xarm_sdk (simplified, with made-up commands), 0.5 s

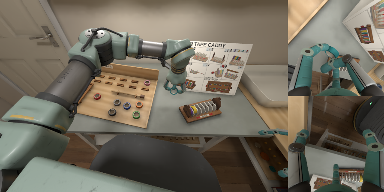R 303 -470 101, 0 0 -100, 0 100 0, 142, tips 0 -82 147, 71 41 147, -71 41 147. L 548 -64 120, 25 -10 -96, 94 -19 27, 44, tips 0 -29 103, 25 -15 147, -28 -16 148. Base. Head 12 50. Camera 101 12 547, 63 13 -76, 20 -98 0
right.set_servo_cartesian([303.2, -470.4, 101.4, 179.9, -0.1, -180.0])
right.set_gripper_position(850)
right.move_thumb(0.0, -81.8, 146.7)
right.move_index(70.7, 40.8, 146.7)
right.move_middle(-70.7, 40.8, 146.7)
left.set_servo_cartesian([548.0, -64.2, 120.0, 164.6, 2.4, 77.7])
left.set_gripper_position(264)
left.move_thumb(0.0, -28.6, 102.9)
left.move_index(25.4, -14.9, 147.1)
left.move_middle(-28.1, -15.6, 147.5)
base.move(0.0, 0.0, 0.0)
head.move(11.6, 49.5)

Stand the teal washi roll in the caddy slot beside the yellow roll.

right.set_servo_cartesian([303.5, -470.4, 101.2, 180.0, -0.1, -180.0])
left.set_servo_cartesian([502.1, -182.1, 138.3, 149.3, 1.7, 37.0])
left.set_gripper_position(172)
left.move_index(20.3, -13.7, 145.8)
left.move_middle(-23.0, -14.4, 146.4)
base.move(-0.1, 0.2, 0.0)
